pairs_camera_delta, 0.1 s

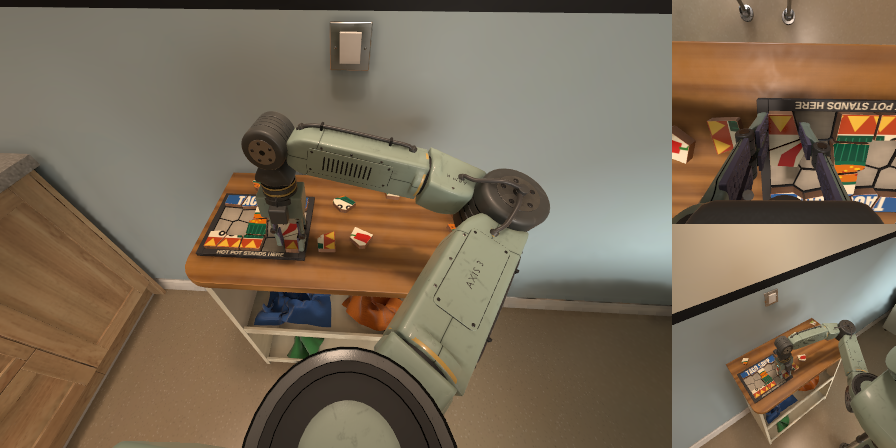R -104 33 578, 0 67 74, -100 -4 3, 38. Base. Camera 1341, 0 -66 -75

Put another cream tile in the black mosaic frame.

position x=+0 y=+1 z=+1 grip=+10
